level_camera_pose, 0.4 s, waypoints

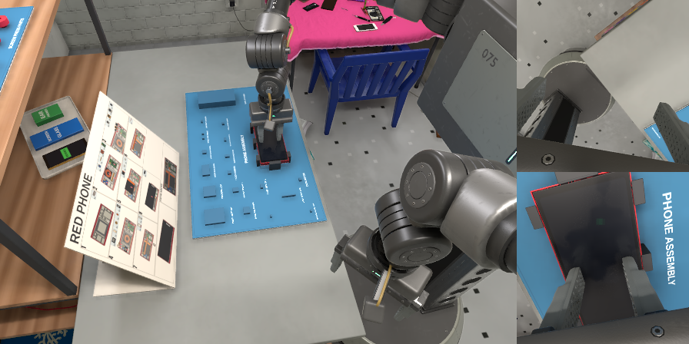R 36 788 714, 0 100 0, -99 0 -15, 40. L 181 592 206, 0 100 0, -76 0 65, 110. Base. Camera 836, 0 80 60, 100 0 0
R509697429500600500401500485040 L545648301500600500424500565110 B500500500

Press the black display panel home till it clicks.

R508694437500600500401500487080 L545648302500600500424500565110
